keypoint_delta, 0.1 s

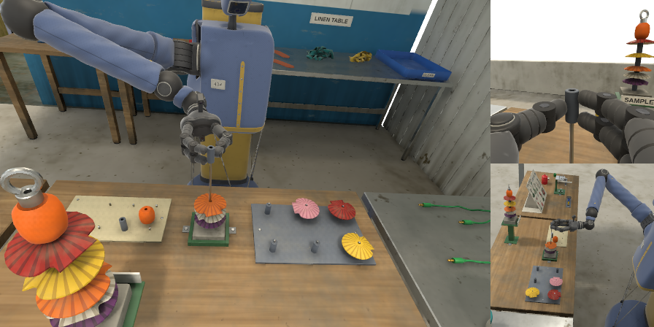R -52 381 546, 28 1 -96, -96 6 -28, 12, tips 0 -18 176, 15 16 177, -15 17 178. Base. Camera 655, 5 60 80, 100 -9 0

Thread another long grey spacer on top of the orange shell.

R500501500488500497511498503t500508496i500494498m500493497 B500500500
